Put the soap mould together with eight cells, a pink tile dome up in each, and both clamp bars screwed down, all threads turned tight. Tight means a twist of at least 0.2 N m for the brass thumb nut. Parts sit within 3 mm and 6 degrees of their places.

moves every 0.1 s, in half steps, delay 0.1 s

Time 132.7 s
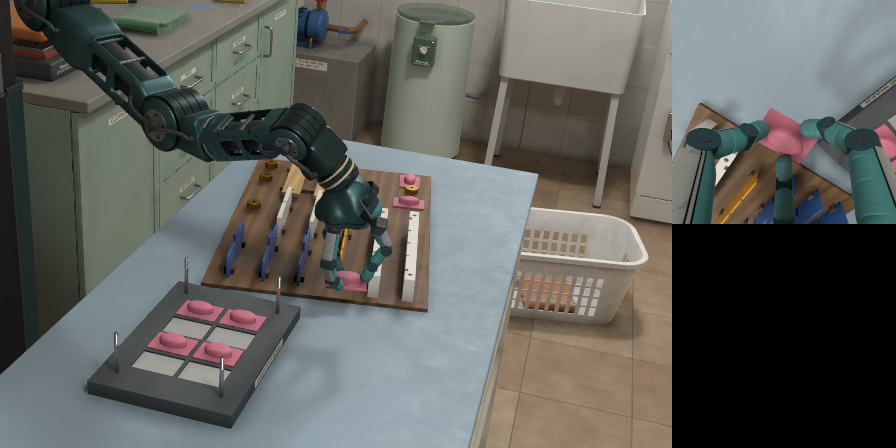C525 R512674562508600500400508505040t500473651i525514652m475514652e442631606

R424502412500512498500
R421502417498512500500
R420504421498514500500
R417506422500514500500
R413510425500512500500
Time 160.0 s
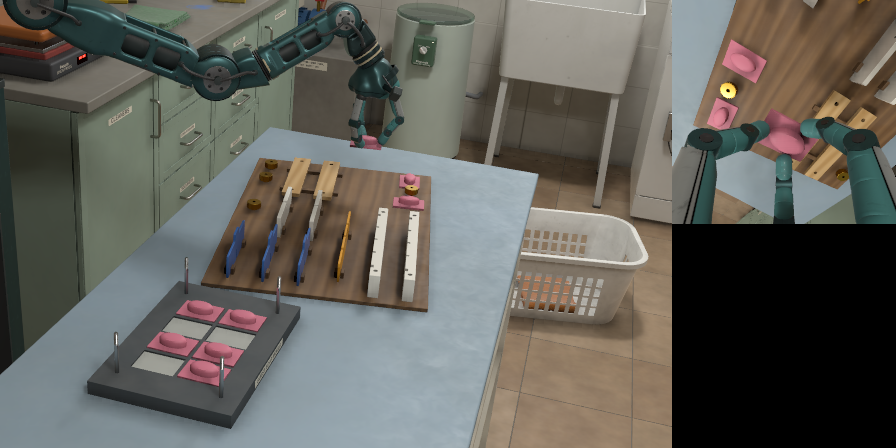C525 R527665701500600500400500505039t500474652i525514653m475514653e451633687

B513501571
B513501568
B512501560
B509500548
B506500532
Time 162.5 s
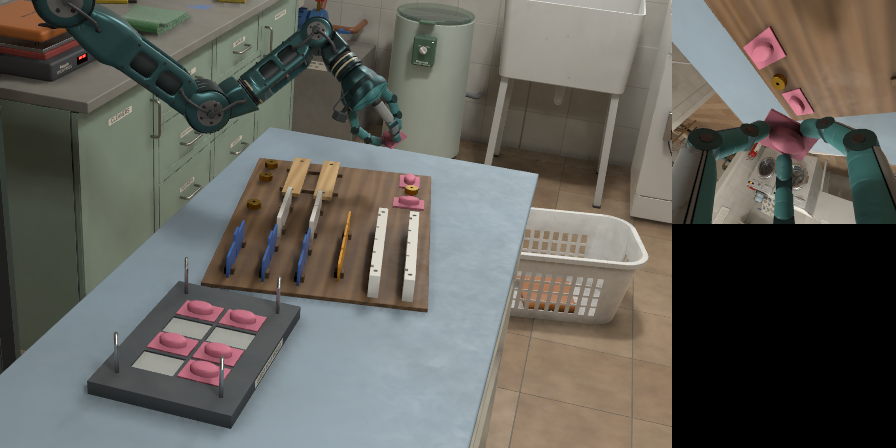C525 R539665698561578513472507596039t500474652i525514653m475514653e445655688

R514502403545564478500
R510500402547562480500
R506500400549560481500
R502502399549558481500
R498502397551558481500
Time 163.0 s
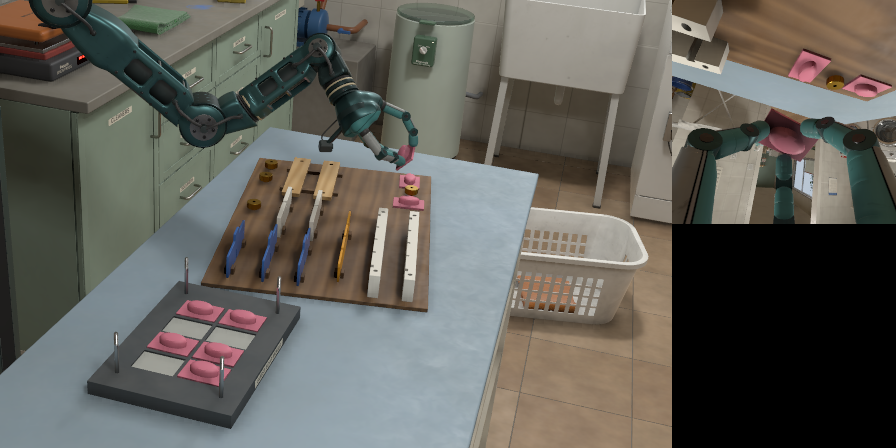C525 R542665675577563504519470593039t500474652i525514653m475514653e445657679

R494500396553558481500
R488502395555556481500
R484502395555554481500
R481500394555554481500
R476498396557554482500
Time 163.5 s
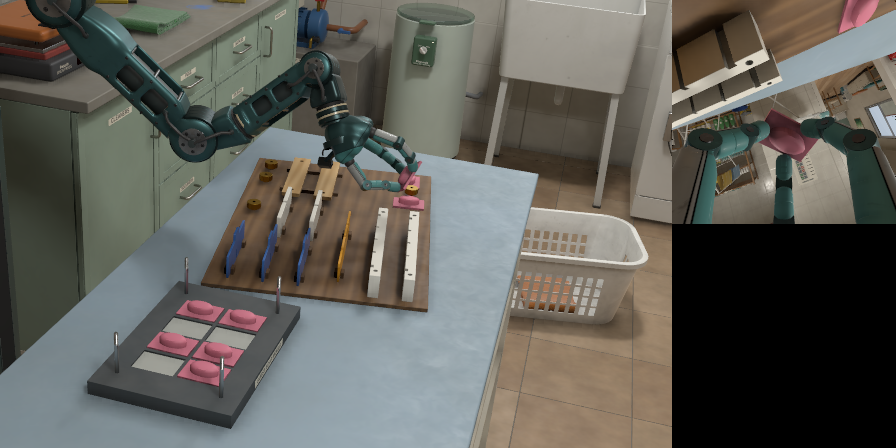C525 R540665644586550487550425544039t500474652i525514653m475514653e444659662

R470500397557552484500
R466500396559552484500
R462500398559552484500
R458500399559552486500
R453500405558552488500
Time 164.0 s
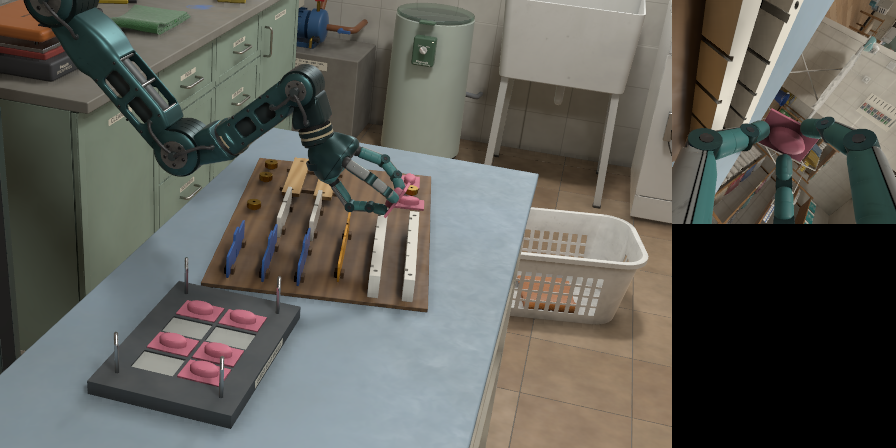C525 R533665620584547473544412483039t500474652i525514653m475514653e440660649

R451498406558554488500
R448498410558556488500
R444498413558556488500
R441498417556556490500
R438498421554558491500
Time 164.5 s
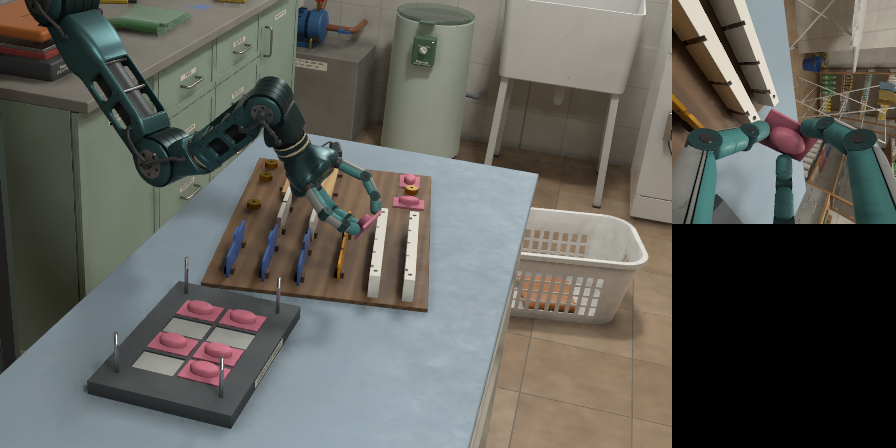C525 R517665594572557461508437423039t500474652i525514653m475514653e433659632

R436498424553560493500
R435498430553560493500
R435498434551562493500
R432500436549562495500
R430500440549564497500
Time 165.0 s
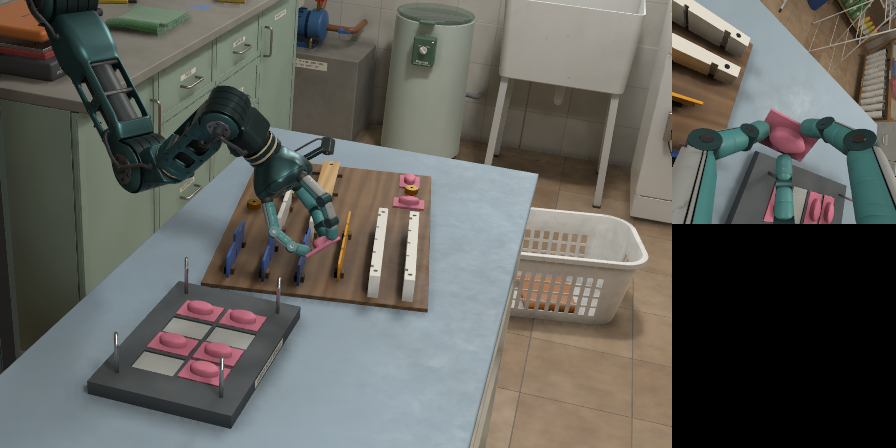C525 R500665575553574458458479412039t500474652i525514653m475514653e425658622

R429502444547566498500
R431504448544568500500
R430508450542568500500
R428510453542568502500
R427516457540568504500
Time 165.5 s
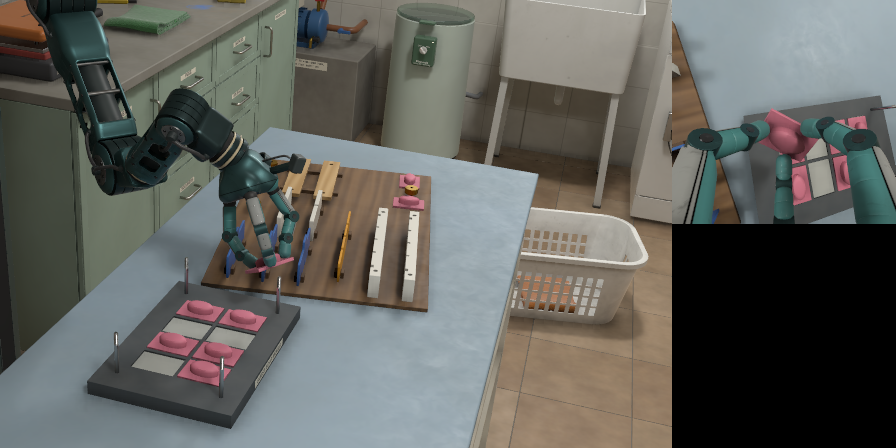C525 R481667561531589467415510449039t500474652i525514653m475514653e419656615

R427522459539570508500
R428532464537570509500
R430548468537568513500
R435564473534562515500
R454568483528544514500
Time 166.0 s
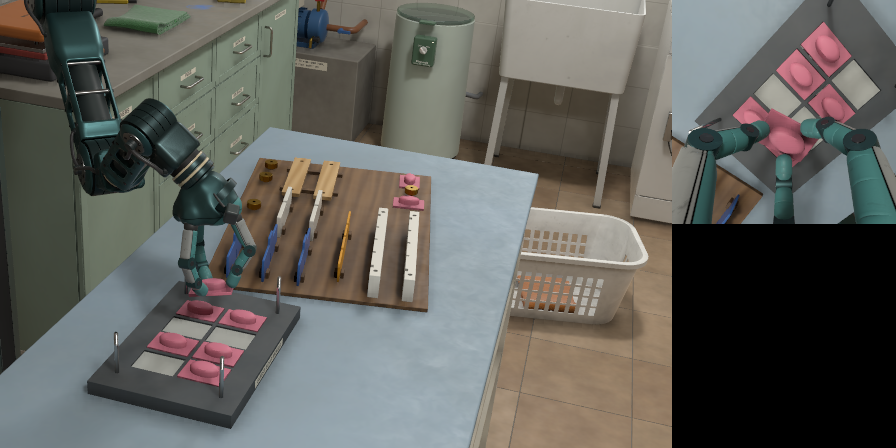C525 R462676552508599488401510512039t500474652i525514653m475514653e414655610

R475564492518524513500
R492540499509508507500
hold
hold
hold
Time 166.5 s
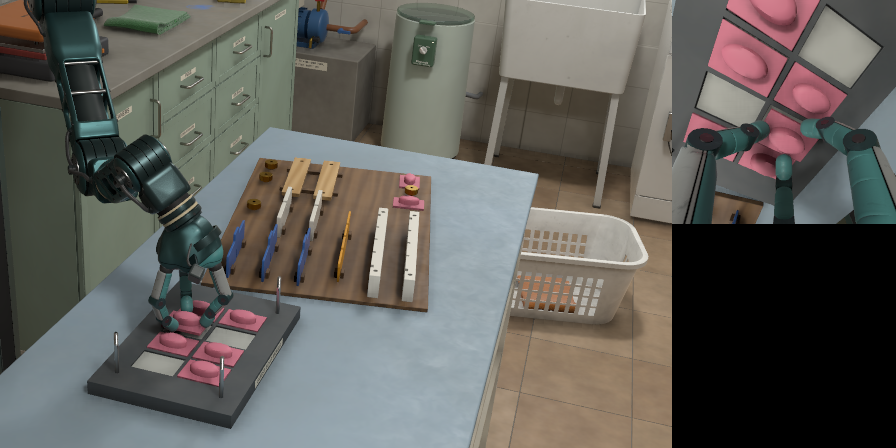C525 R457687551500600500404500528039t500474652i525514653m475514653e413655610

hold
hold
R500504500503500496500
R502506500505498495500
R500508500503498494500
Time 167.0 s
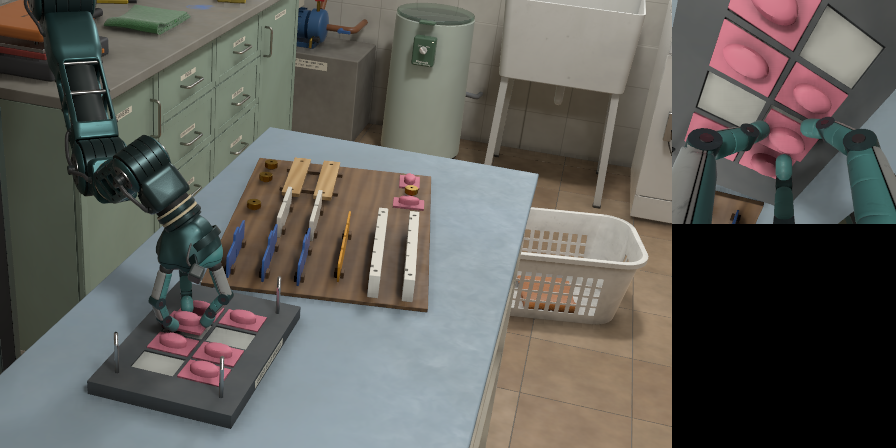C525 R457687551502600501404501528039t500474652i525514653m475514653e413655610

R500506498
R498506500
R496502499
R498502500499500504500
R500502500497500506500
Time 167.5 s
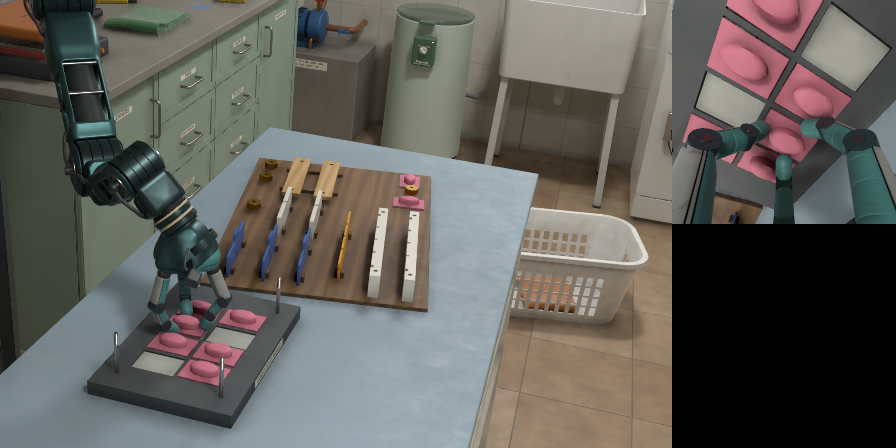C525 R457688550503600501404503527038t500475651i525514653m475514653e412655610

hold
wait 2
Rt500499500i494496497m507496497
Rt500495501i499499499m501499499
Rt500492501i503502499m497502499
hold
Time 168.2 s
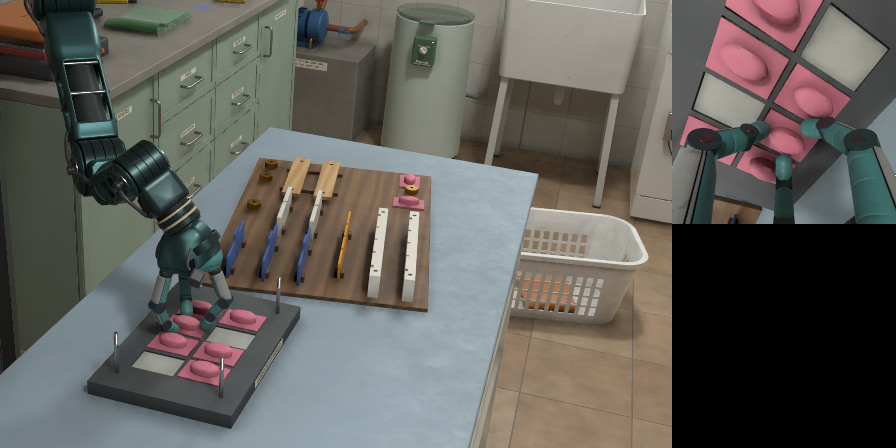C525 R457689550501600500404501527041t500472652i525514652m475515652e412655610

Rt500496501i504502500m496502500
R500496500
R500486500i503502501
R500472500
R500464500i500500501m501500500
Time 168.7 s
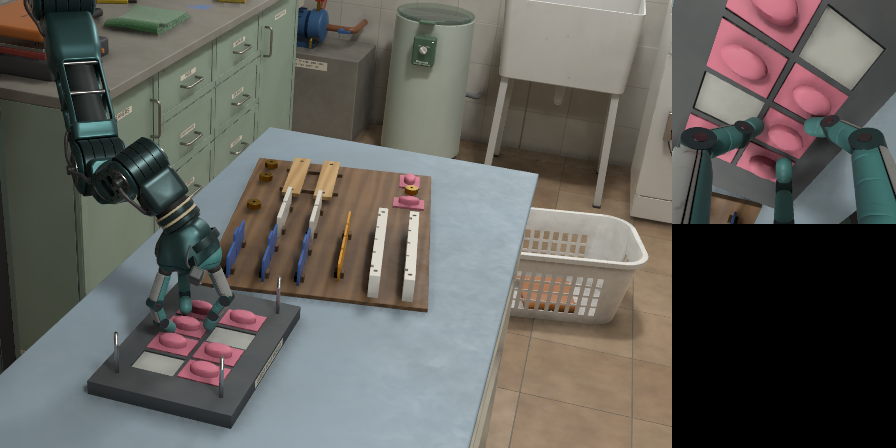C525 R457686550501600500404501527050t500468653i529517653m471517652e413654610

R500464500i499500500
R500478500
hold
hold
R510480499487492492500t500499500i501500500m499501500
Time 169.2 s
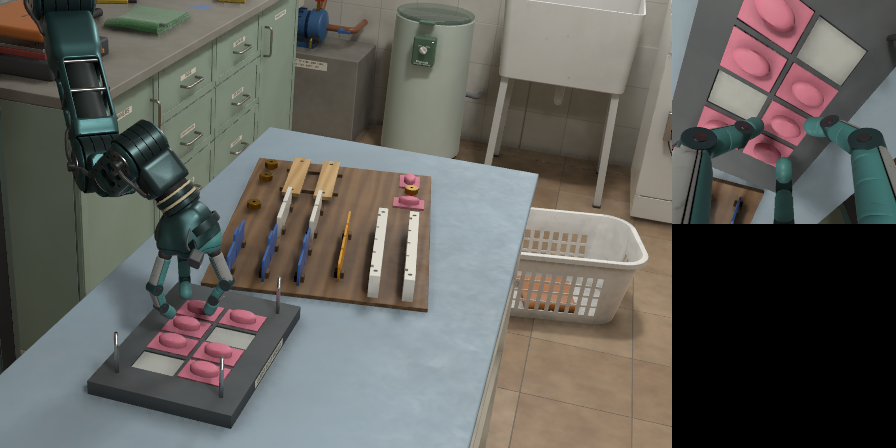C525 R457681550501600500404501527048t500468653i528516653m472516652e413653608

R520460501474482484500
R534454505460464480500
R546462506454452481500
R555472510450444485500
R559480510449442487500
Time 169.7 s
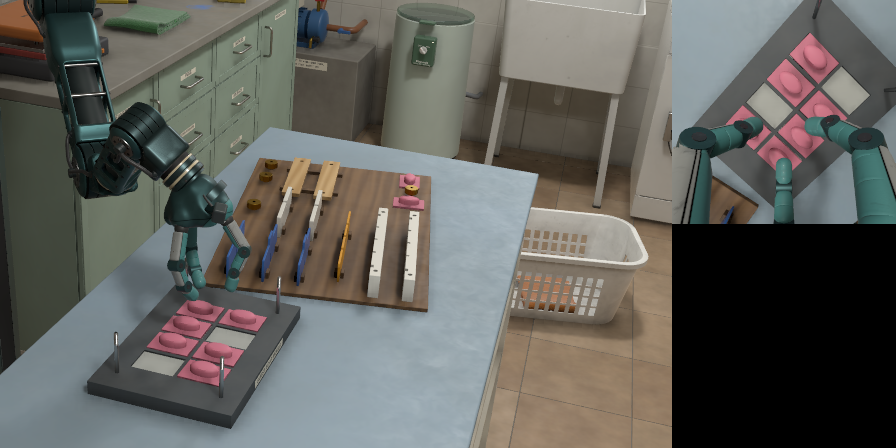C525 R467671550521593470402519490050t500467653i529517653m471517652e412659614

R559488514449442491500
R558490516448442495500
R560492521446442498500
R561494523447444503500
R565496527446444509500
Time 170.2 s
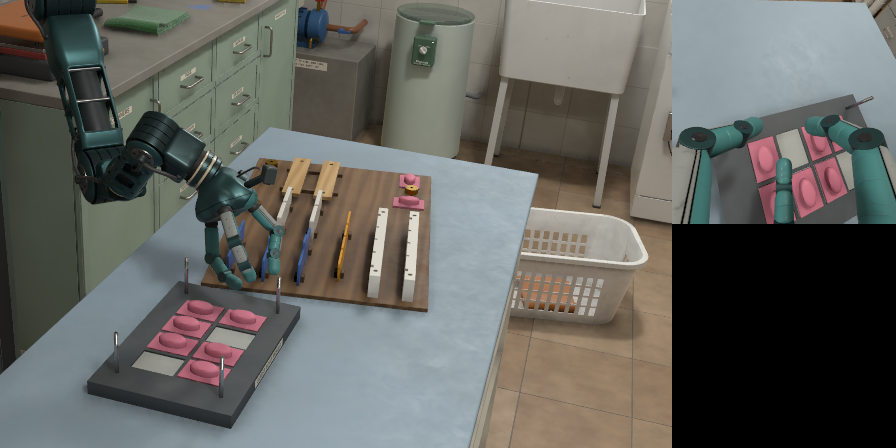C525 R483668554546572448422504437050t500467653i529517653m471517652e414663620

R564498531447444515500
R563500537450442523500
R563498541454444528500
R562498547455444532500
R560500549457444534500
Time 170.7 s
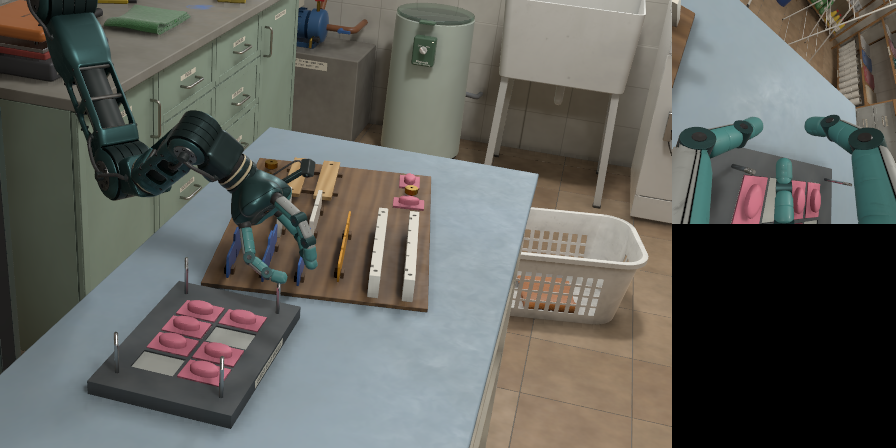C525 R500668564560560447466459416050t500467653i529517653m471517652e423660623

R560498551457444536500
R559500553457444534500
R557500556457444534500
R555500556455446532500
R554498558453446530500
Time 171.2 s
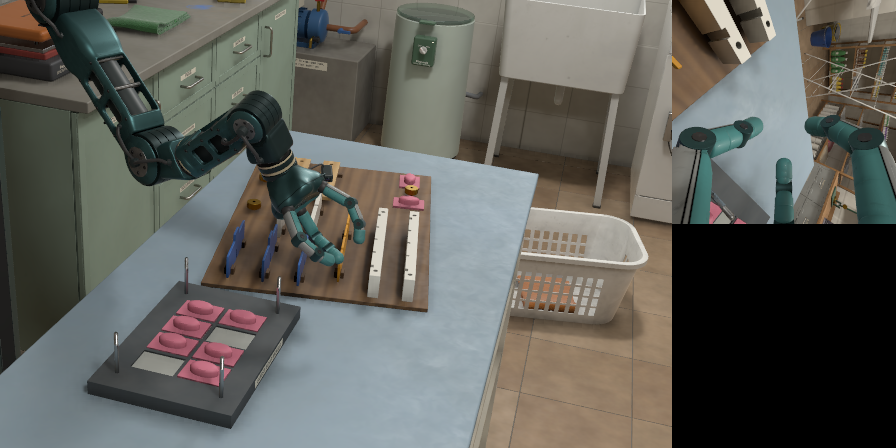C525 R515668578567559455523426437050t500467653i529517653m471517652e436654628

R552500560453446530500
R552498562451444530500
R550498564450444527500
R547500565450446525500
R547500567450446525500
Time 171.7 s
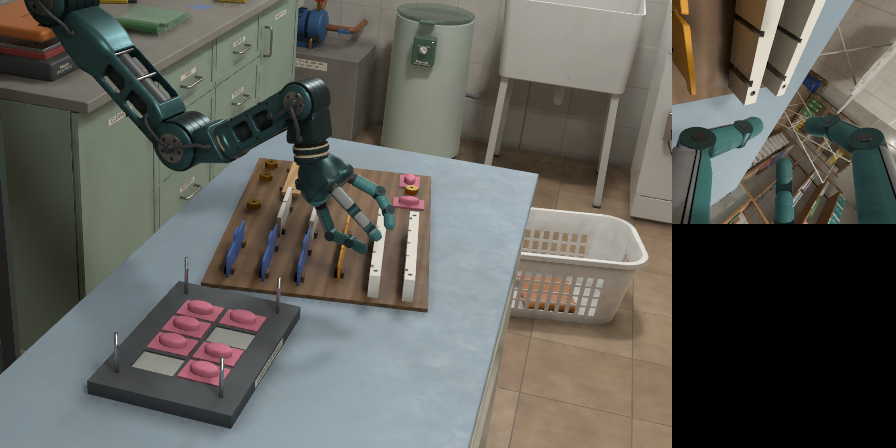C525 R527667593572559463559420487050t500467653i529517653m471517652e444651636

R545500567448446523500
R545498569447446521500
R543500571447446521500
R540500572447446519500
R538502574447446517500
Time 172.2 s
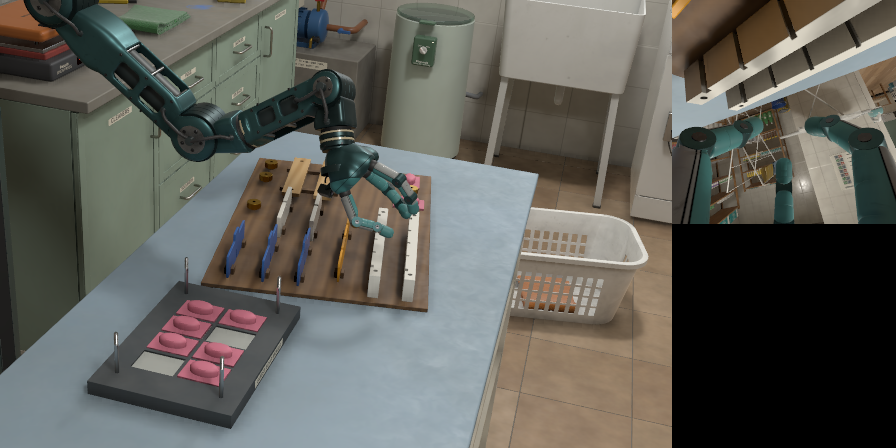C525 R539667610576559472564442551050t500467653i529517653m471517652e449651649

R536502576445446517500
R534500575445446515500
R532500577446446513500
R530500577444446512500
R529500579444446510500
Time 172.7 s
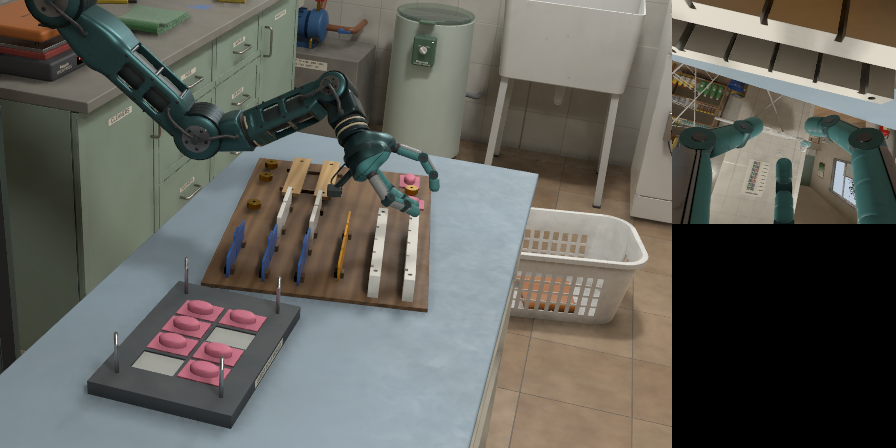C525 R549667632579558482527492596050t500467653i529517653m471517652e447656663

R525500580446446513500
R523500580447444515500
R517500579451444521500
R513502579452444526500
R508502576455444532500
